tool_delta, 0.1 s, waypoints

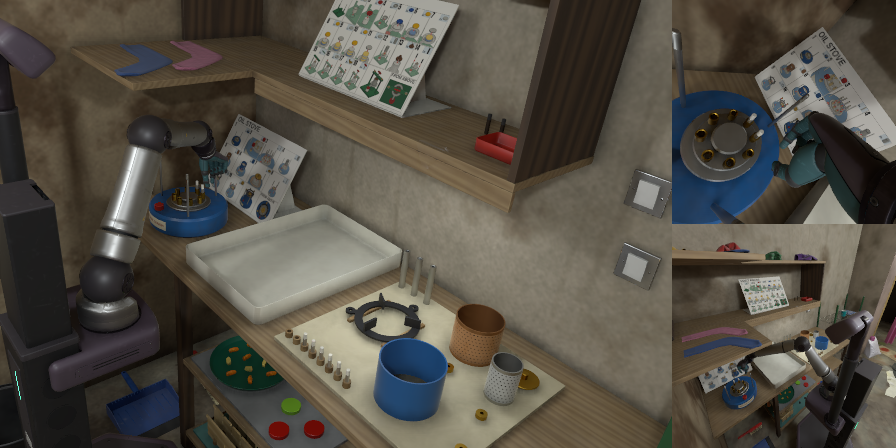R -338 845 1832, 1 100 0, 22 0 98, 11, tips 15 28 124, 15 66 126, 6 43 73, -9 39 65, -21 38 59. Base. Camera 1008, 4 46 88, 100 -9 0

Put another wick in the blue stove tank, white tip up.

R410418500500500519501t500500500i500499500m500501501r500501501l500500500 B499499500
